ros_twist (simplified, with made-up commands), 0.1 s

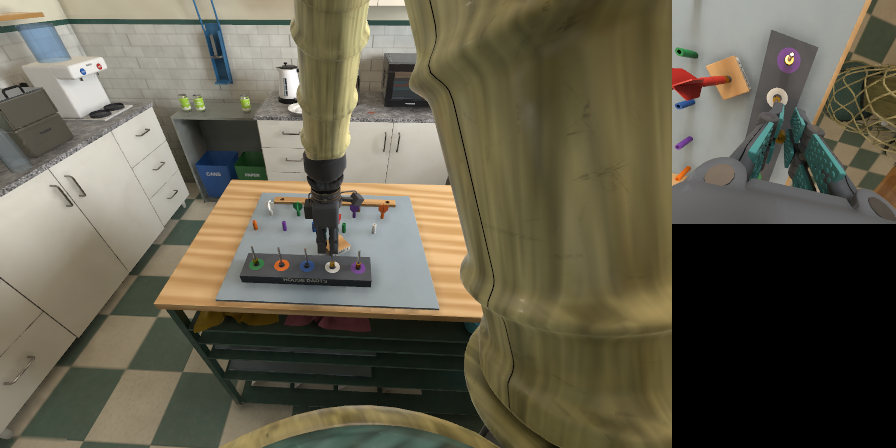R 584 -200 145, -2 -1 -100, -91 41 1, 12. Base. Head -23 41. Camera 128 -33 636, 70 -29 -66, -38 -92 0

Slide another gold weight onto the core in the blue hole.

twist: {linear: {x: 0.095, y: 0.074, z: 0.033}, angular: {x: 0.00, y: 0.00, z: 0.93}}
gripper: {position: 0.000}
cmd_vel: {linear: {x: 0.000, y: 0.000}, angular: {z: 0.00}}
head: {pan: 0.00, tilt: 0.00}
